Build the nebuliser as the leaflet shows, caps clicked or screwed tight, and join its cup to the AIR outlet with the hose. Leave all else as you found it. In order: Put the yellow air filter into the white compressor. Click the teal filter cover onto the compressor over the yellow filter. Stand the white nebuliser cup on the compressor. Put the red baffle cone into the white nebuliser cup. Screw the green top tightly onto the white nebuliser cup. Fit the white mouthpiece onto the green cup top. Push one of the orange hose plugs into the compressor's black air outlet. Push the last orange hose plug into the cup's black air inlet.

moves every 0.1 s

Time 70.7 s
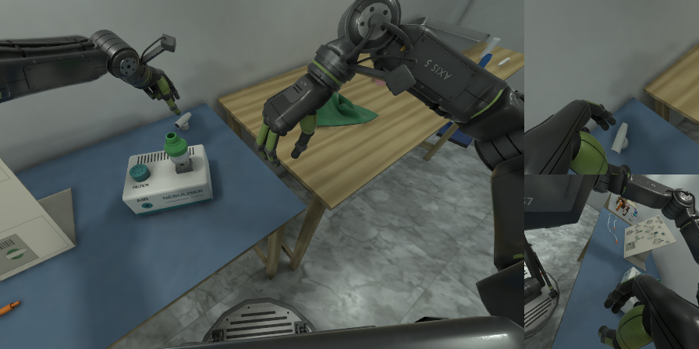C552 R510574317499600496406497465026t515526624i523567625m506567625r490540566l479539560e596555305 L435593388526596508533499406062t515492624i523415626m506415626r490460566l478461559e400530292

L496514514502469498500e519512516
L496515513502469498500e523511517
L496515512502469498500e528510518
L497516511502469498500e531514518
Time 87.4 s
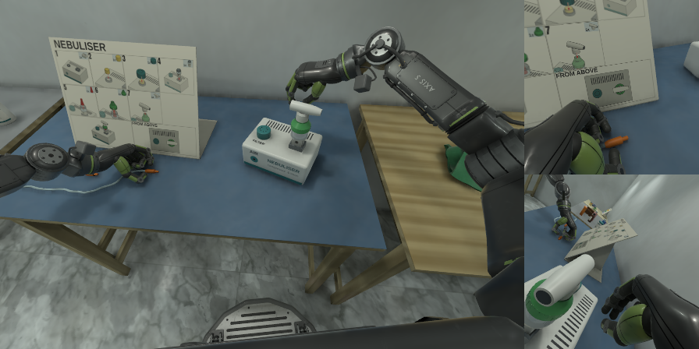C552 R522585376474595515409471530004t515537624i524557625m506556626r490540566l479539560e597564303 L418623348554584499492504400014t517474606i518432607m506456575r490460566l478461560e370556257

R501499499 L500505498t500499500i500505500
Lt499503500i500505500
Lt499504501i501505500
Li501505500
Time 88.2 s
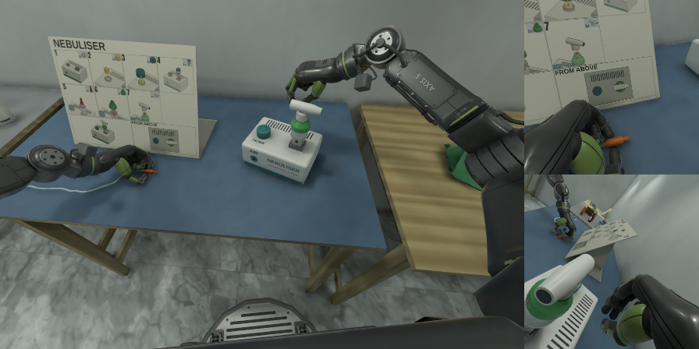C552 R522585376474595515409471530004t515537624i524557625m506556626r490540566l479539560e597564304 L417625348554584499492504400008t518474606i519444608m506456575r490460566l478461560e370556257

Li501503500
Lt499495499i501505497m500500499r500500499l501500499
Lt501485495i503513491m500500497r500500497l501500497
Lt502476490i505519484
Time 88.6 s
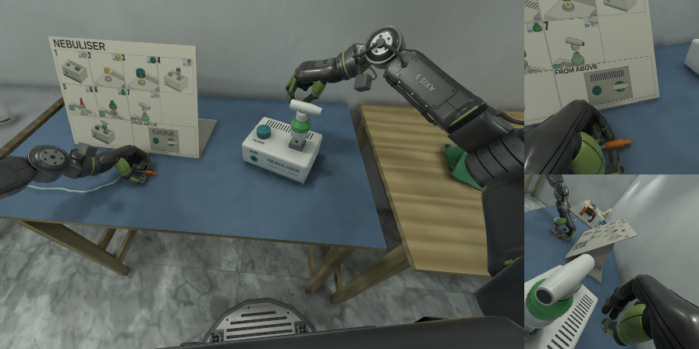C552 R522585376474595515409471530004t515537624i524557625m506556626r490540566l479539560e597564304 L417625348554584499492504400003t518471605i519449607m506457573r490460565l479461559e370556257

Lt502475487i505521483m500500497r500500497l501500497
Lt502475485i506523481m500500497r500500497l501500497
Li506524480m500500497r500500497
Lm500500497r500500497l500500498
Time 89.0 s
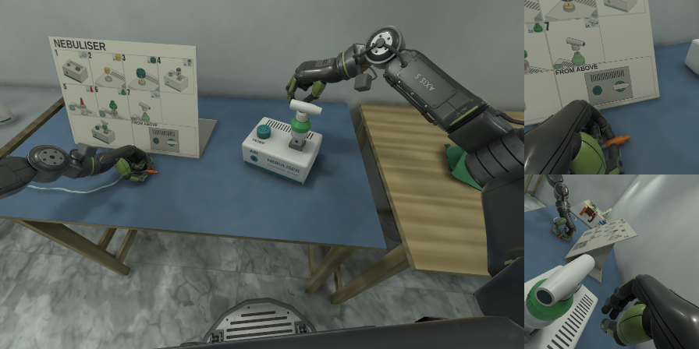C552 R522585376474595515409471530004t515537624i524557625m506556626r490540566l479539560e597564304 L417625348554584499492504400001t519467607i519447609m506456570r490460562l479461555e370556257

L501500500i506525478m500500497r500500497l500500498
L501493500
L503485498499499500500i507525477m500500497r500499498l500499498
L509483492497495501500t501479484i506524478m500500497
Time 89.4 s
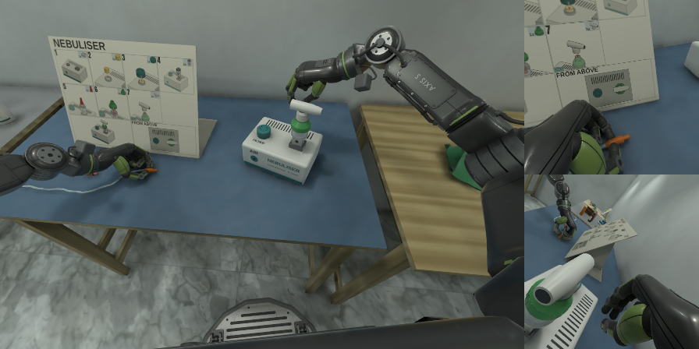C552 R522585376474595515409471530004t515537624i524557625m506556626r490540566l479539560e597564304 L417623348554584499492503400000t519466607i519446610m506456567r491460559l479461553e370555256

L517487485495491501500t500483488i505521482m500500497r499499498l500499498
L521489482493489501500t500488491i504518486m500500497r499499497l500499498
L522491482492488501500m500499498
L523493484493488500500t500485489i504520484r500498499l500499499
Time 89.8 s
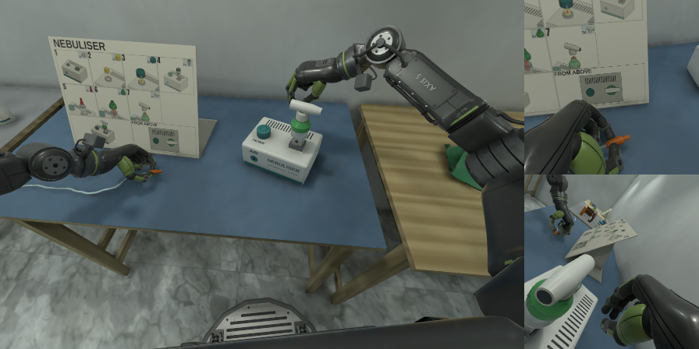C552 R522585376474595515409471530004t515537624i524557625m506556626r490540566l479539560e597564304 L425617341553585499508494400000t519466607i519447610m506456563r490459555l478459550e369546255

L524495484493488500500t500487491i504518486m500499499l500499500e500498500
L526495484492487500500t500491493i503515489e500505502
L533495483490483499500t500490492i503516488
L543495482488480498500t500490493
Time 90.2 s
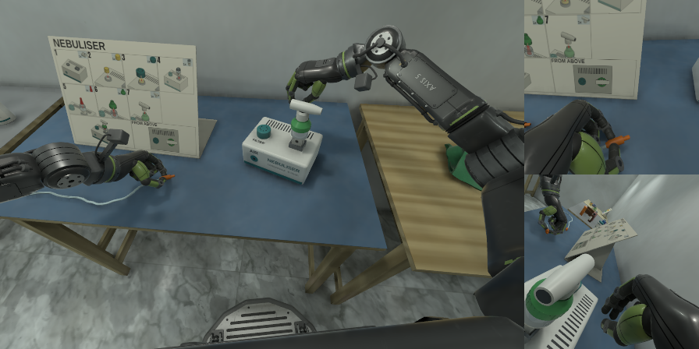C552 R522585376474595515409471530004t515537624i524557625m506556626r490540566l479539560e597564304 L435616335553585499524484404001t519467607i519447610m506455562r490457556l478458550e370545257

L549495485488478497500m500500501
L550496488488477496500t500487491i504518486
L551497493487478495500t501484489i505520484e530494549
L551497498488478494500t501482487i505522481e536493550
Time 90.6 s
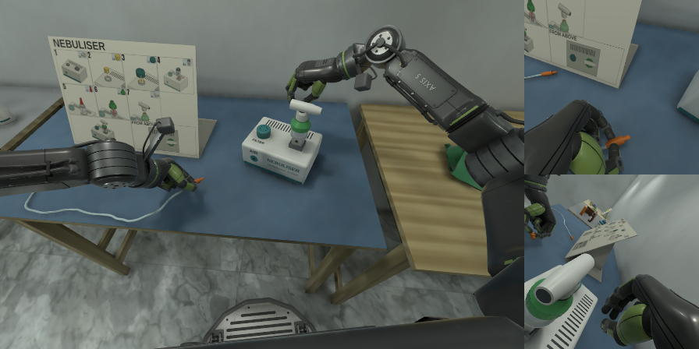C552 R522585376474595515409471530004t515537624i524557625m506556626r490540566l479539560e597564304 L459614329558582501553463424001t519467607i519447609m506455562r490457556l478458550e379544274

L551498504489478493500t501486490i505519485m500500499e540497547
L549499509489478492500t500490493i503515489e543502542
L546500515490478491500i504516488e543504536
L541501519492480491500t500487491i504518486m500500501
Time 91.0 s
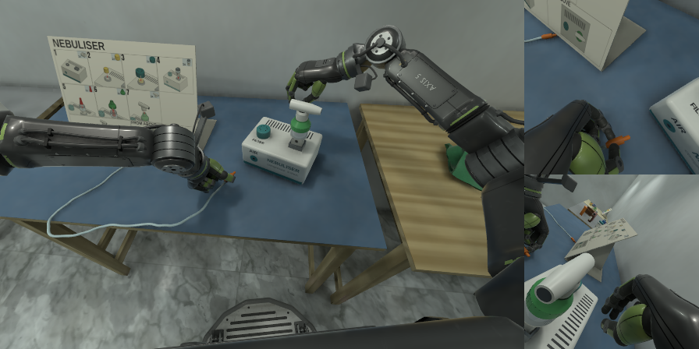C552 R522585376474595515409471530004t515537624i524557625m506556626r490540566l479539560e597564303 L480614333565576509569446452001t519467607i519447610m506455562r490457556l478458550e397544293

L529503520494487493500t501484489i505520484
L517504518497493496500t501482487i505522482
L506501511
L501500503t501487491i505518486m500499499r500499499
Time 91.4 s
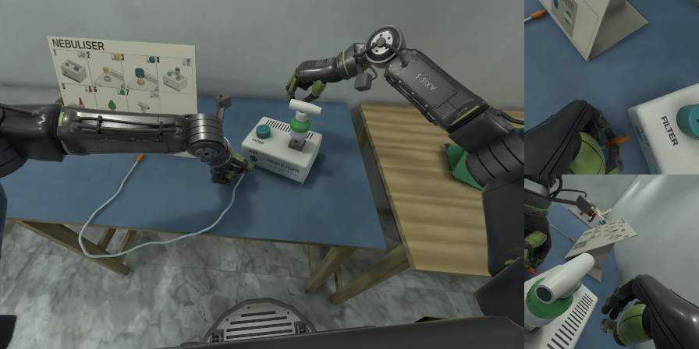C552 R522585376474595515409471530004t515537624i524557625m506556626r490540566l479539560e597564303 L489615341568572513571439464001t519467607i519447609m506455563r490457556l478458550e406547298

Lt500491493i503515489
L499499499
R500499499
hold
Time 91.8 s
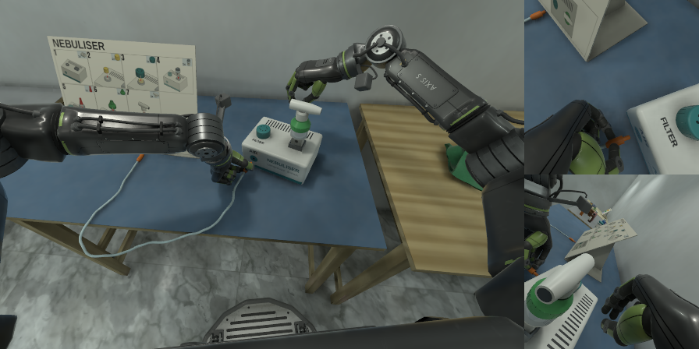C552 R522585376474595515409471530004t515537624i524557625m506556626r490540566l479539560e597564303 L489615341568572514571439464001t519467607i519447610m506454562r490456555l478458550e406547298

L499499499
L498499499
hold
Lm500501501r500500501
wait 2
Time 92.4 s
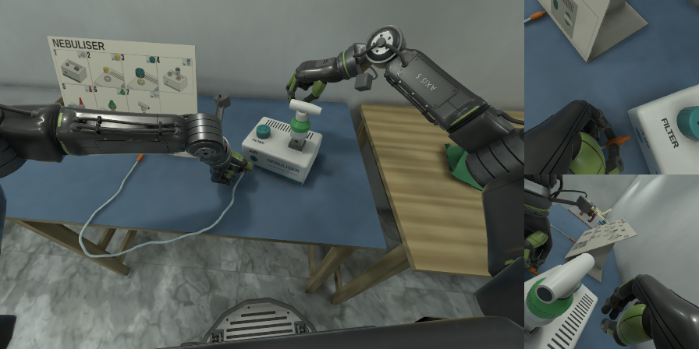C552 R522585376474595515409471530004t515537624i524557625m506556626r490540566l479539560e597564303 L489615341568572514571439464001t519467607i519447610m506455562r490456555l478458550e406547298

R490501499505488499500 L501497500499499501500
R481503499510477497500 L503495502498499501500
R477505499512473497500 L503496504
R478505499512474499500 L502498505
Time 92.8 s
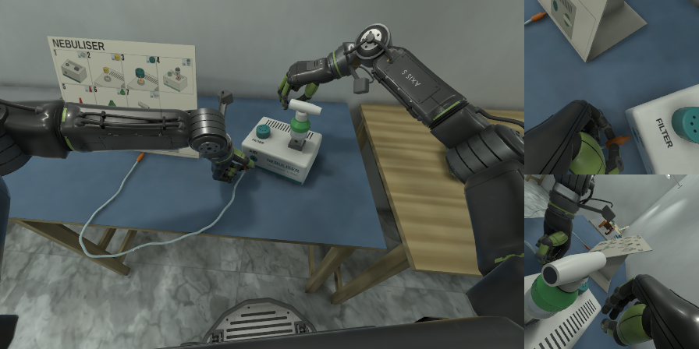C552 R517586376473594518405471507004t515537624i524557625m506556626r490540566l479539560e589565308 L490615342568573513572439466001t519467607i519447610m507455563r490456556l478458550e407546299

R479507498512473500500
R481509498512473501500
R483511499512473502500
R486514499512475503500
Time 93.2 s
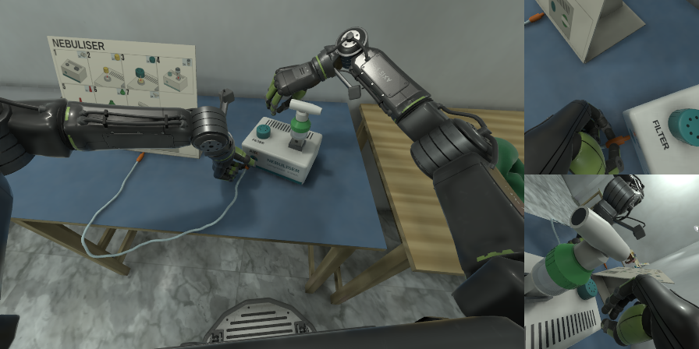C552 R508590376462590522413473459004t515537624i524557625m506556626r490540566l479539560e577566313 L490614343568573513572439466001t519467607i519447610m507455563r490456556l478458550e408546299

R491517499509482503500
R496519499505489502500
R499512498
hold
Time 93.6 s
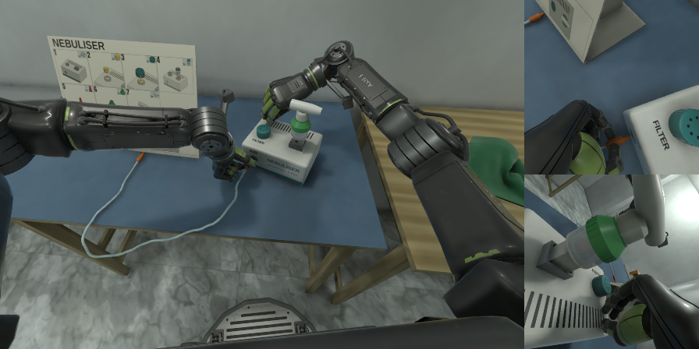C552 R505597376454586522423474441004t515538624i524557625m506556626r490540566l479539560e570568314 L490614343568573513572439466001t519467607i519447610m507455563r490456556l478458550e408546299

L500499499
hold
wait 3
L501499499
hold
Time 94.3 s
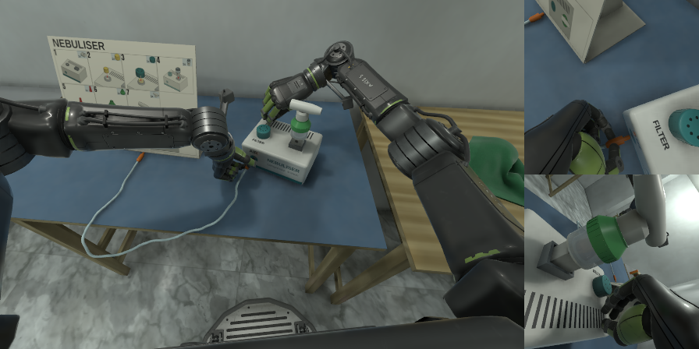C552 R505597376455586522423474442004t515538624i524557625m506556626r490540566l479539560e570568314 L490615343568573513572439466001t519467607i519447610m507455563r490456556l478458550e408546299

hold
Rt500499501
hold
R500501499
R499504500501499500500 L500500500
R499506500t500498500 L500500502
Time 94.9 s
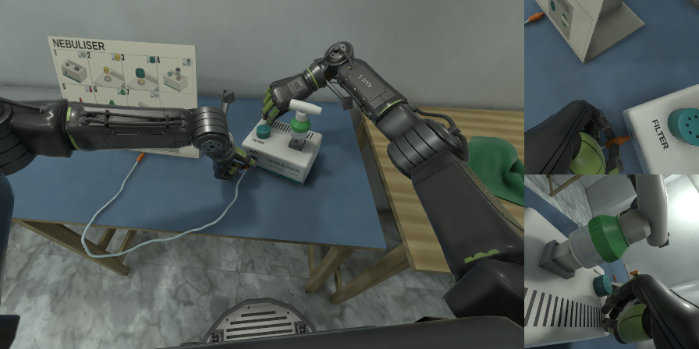C552 R505598377454586522423475441002t514539624i524557625m506556626r490540566l479539560e569568315 L490615343568573513572439466001t519467607i519447610m507455563r490456556l478458550e408547300

R499508499t501497500 L501499503
R499511498t502496501 L502499503
R499515498t502496501 L503499504
R498518498t503496501 L503499505
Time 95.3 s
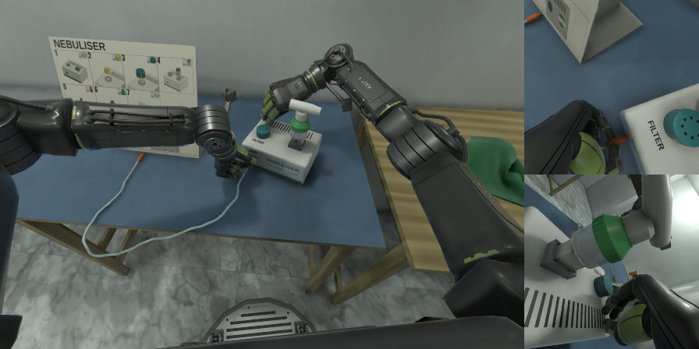C552 R505598377453585523424474441002t512539624i523555625m506556626r490540566l479539560e569568315 L491615345567573513572440466001t518467607i519447610m507455563r490456556l478458550e409547301

R498520497i500501501 L504498507t501490493i503516488
R498522498t505496501 L505497508t502487492i504518486
R497523498i501504502 L506497509t503485490i505520484
R500501502500500500500t507497502i502506502m500501500 L500501502500500500500t503482488i505522481
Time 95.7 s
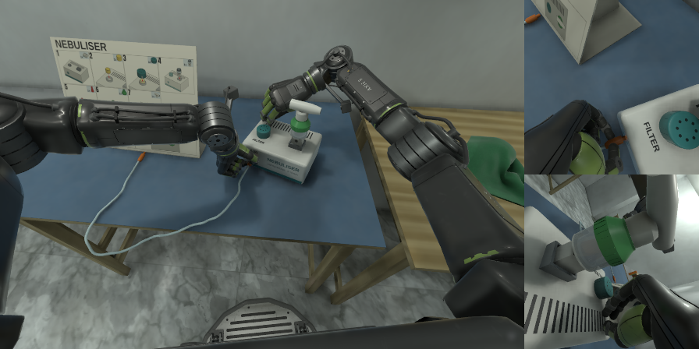C551 R504598377453585524424475441003t511536624i522552624m506556626r490540566l479539560e570569316 L492614347567573513572440466001t518467607i519446609m507455563r490456556l478458550e411547303

Rt508497502 L499501500
Rt508497502i502506502
Ri500501500
Rt505495501i500499499
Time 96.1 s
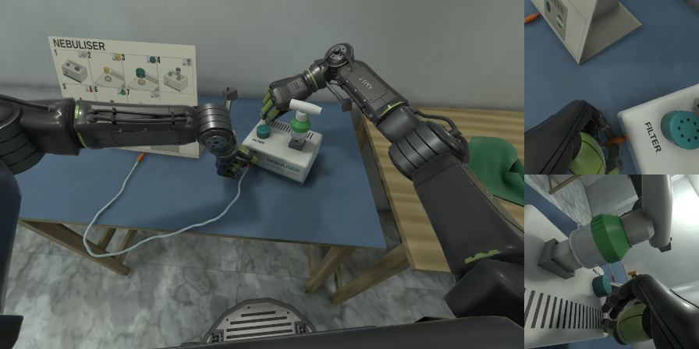C552 R504597377453585524424474441006t515537625i524558626m506557626r490540566l479539560e570569315 L492615346567573513572439466001t519467607i519447609m507455563r490456556l478458550e410547301

Ri499498499 Lt503480486i506523480
R501507499 Lt503477484i506525477
R501510498 L499500502
R500512498 L500499503i507525477
R499514498 L501499504
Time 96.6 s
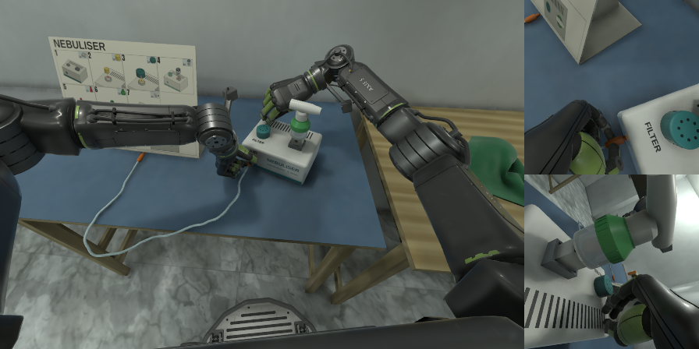C552 R505598377452584525424474441004t513538624i523557625m506557626r490540566l479539560e571569314 L492615346567573513572439466001t519466607i519447609m507455563r490456556l478458550e410547301

R498515498t508494502 L502498505
R497516497i501500500 L503498506
R497517497t509494502 L504497508
R497518497t510494502 L505497509
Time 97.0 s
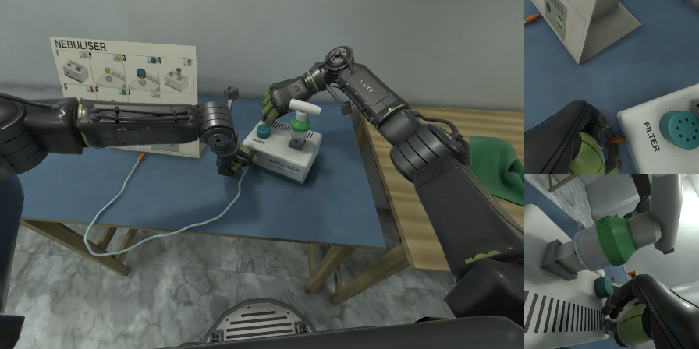C551 R504598377452584526424475441005t512537624i523555625m506557626r490540566l479539560e572570315 L492615347567573512572440466000t518466607i519446609m507455563r490456556l478458550e411547302

Ri501502501 L505497510
R497518498t512495502i501503502 L506496511t503478484i507526478
R496518498i501504502 L507496512
Rt513497501 L507496513
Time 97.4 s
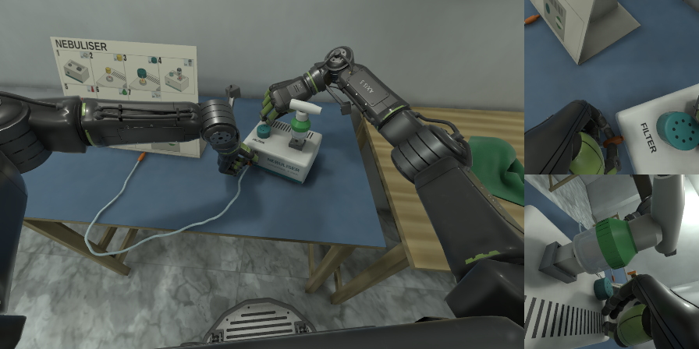C551 R504598377452584526423475441007t511534625i523554625m506557626r490540566l479539560e572570315 L493614348567573512573440467000t516465606i518445610m507455563r490456556l478458550e412548303

Rt514498501i501505501
R498519500t515499500
R499517500t516500500i502505501 L502498505
R500515501t517500500 L500499502
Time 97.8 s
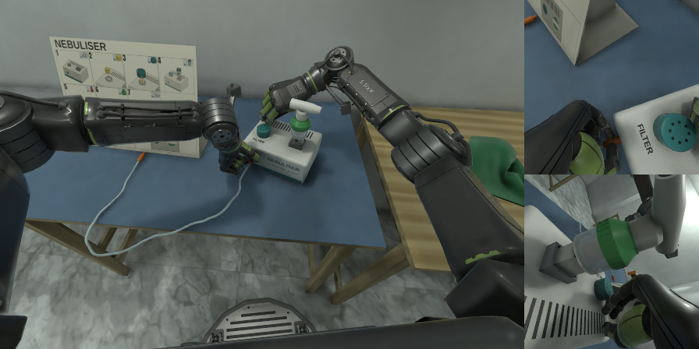C551 R504598377452584526424475441007t511534624i524556625m506557626r490540566l479539560e572570315 L493614349567573513572440466000t516465606i518445610m507455563r490456556l478458550e413548303

R501511501i501505501 L499500499
R501508501t517500500i501504501 L498501498
R501507500t517500500i500503501 L498501498
Rt513497501m500499500
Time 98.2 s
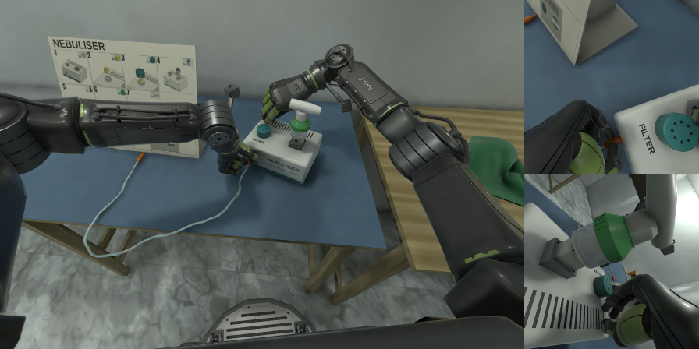C552 R504598377452584525424474440006t515538623i525560626m506557626r490540566l479539560e570569314 L493614348568573513572439466000t517465607i519446610m507455563r490456556l478458550e411548301

Rt504503500i498495499m500497499r500500499l500500499
Rt502498501i499496499m500500499r500500499l501500500
Rm500501500r500500499
Rt504497501r500500501
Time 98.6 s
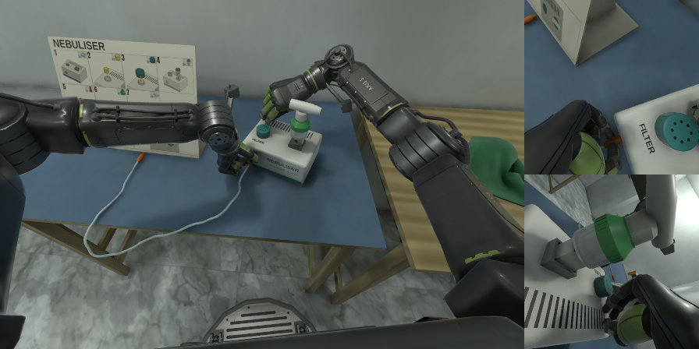C552 R504598377452584524424474441004t513539624i524558626m506556625r490540566l479539559e571569314 L492614348567573513572440466000t518465607i519446610m507455563r490456556l478458550e411548302

R500504499t504497502i500498500 Lt502481489i505521484
R500492499499502500500t505496501i500498499 Lt501494497i502508496
R501476498499504502500t505496502i500497499 Lt500501500i500499500
R503459497500508506500t502498501i500499500 L499500498t500503499i499497500
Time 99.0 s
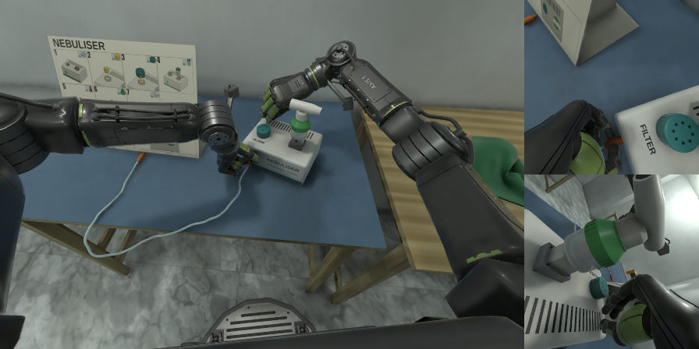C552 R505594376452584525422473443006t518535625i524556625m506557625r490540567l479539560e573568314 L492614347567573513572439466001t518467607i519446610m507455563r490456556l478458550e411547301

R506452495501511508500t498501500i500501501 L497498497t500505500i498494500
R511451492502512509500 L488489495501499501500t499516499i497481498m500501505r500502503l500502503
R516453489502512509500t498502499 L476479493503498503500t498515500i498484498m500501506r500501503l500501503e483484490
R521457486502513509500 L462480495505496506500t499506499i499490498m500500506r500501505l501502506e478482486
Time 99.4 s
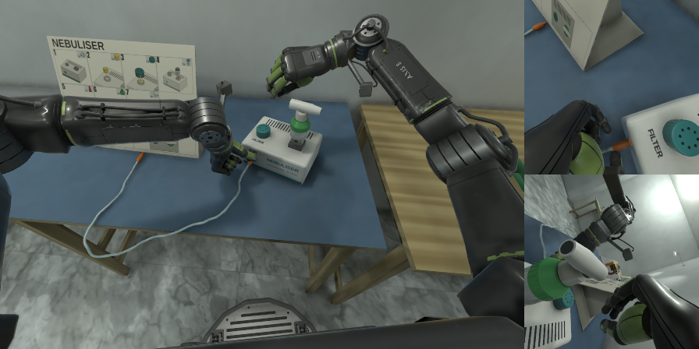C552 R509573374448578535417464456006t516536625i524557626m506557625r490540567l479539560e586567308 L487610346566574515574442466022t517480607i517430608m507456567r490458558l478460553e407544298

R527462483503513509500 L452488499506494509500t500498499m500500506r500501503l501501503e476487484
R533470480503512508500 L447496503507492510500i500501500m500500505r500503504l500500502e478492484
R537476477503512508500 L447500506507492511500m500501504r500501505l500500502
R540484475504512508500 L447503507507493511500t500499500r500501504
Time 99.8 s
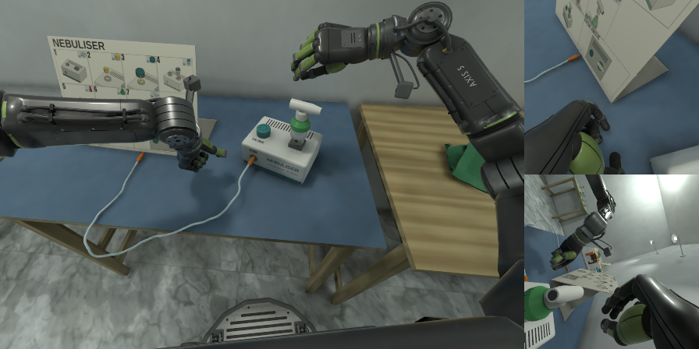C552 R523560366447569549415455471005t515537624i524557626m506557625r490540567l479539560e605567297 L465608348552580529585456469021t517478606i517428608m506456573r490460563l478460556e396540291

R541491475505512508500 L448505508506493511500
R540498475504511508500 L448507508506492512500l500500502e487501489
R535502478504510506500 L448507509506492512500e489500490
R521502487503506503500 L449507509506492512500e488509490
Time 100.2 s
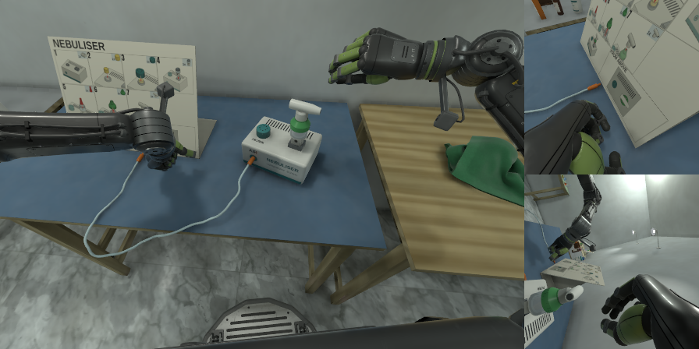C552 R540558357449560562417448482005t515537624i524557626m506557625r490540567l479539560e621568276 L441611353534584541593474476019t517478606i517429608m507457574r490460566l478461559e389541286

R506500495501502501500 L448509510505492512500l501500501e486516489
L448511511505492512500e488518490
L449510511505492512500e491518492
L452510509504493512500e494513494
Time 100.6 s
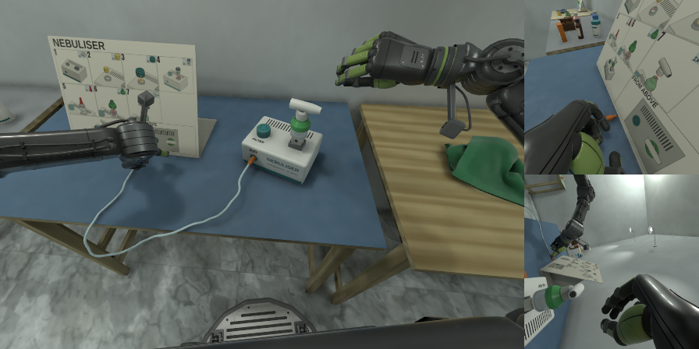C552 R542558356450559563417447484005t515537624i524557626m506557625r490540567l479539560e623568273 L419616358514586550599493486019t517478606i517429608m507457574r490460566l479461560e384548281

L457508508504494511500e495512496
L474505504503496507500e497511497
L490501501e500504499
hold
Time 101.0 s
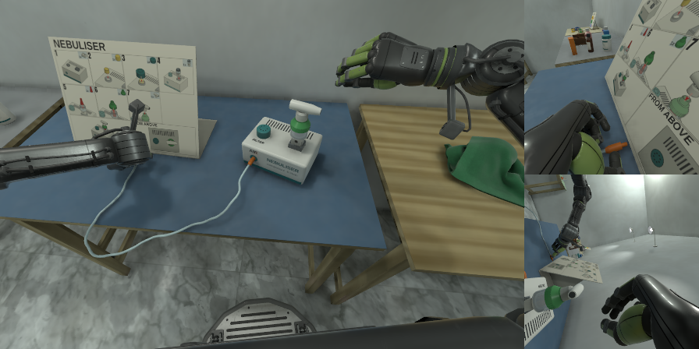C552 R542558356450559563417447484005t515537624i524557626m506557625r490540567l479539560e623568273 L406619360502584554600504491019t517478606i517429608m507457574r490460566l479461560e383552280

hold
R500499499
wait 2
R499499498
hold
